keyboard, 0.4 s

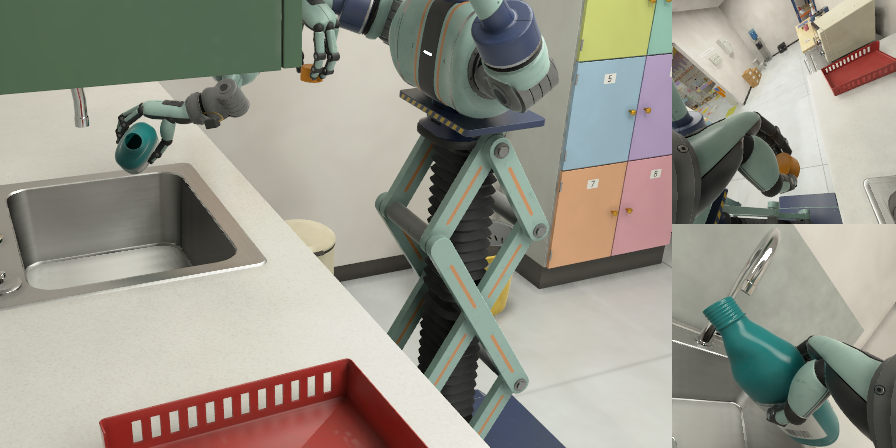R -384 631 1695, -54 84 1, -84 -53 10, 55, tips 16 12 125, 22 81 125, 4 82 125, -13 81 121. L -33 407 1505, -1 100 0, -70 -1 71, 30, tips 14 -23 124, 24 -65 125, 7 -70 125, -10 -43 56. Camera 748, 1 42 91, 100 -3 0

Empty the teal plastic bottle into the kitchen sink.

R> a1 f6 w7 i18 j3 x15 L> x15 thumb -1 3 2 index 0 -2 1 middle 0 -2 1
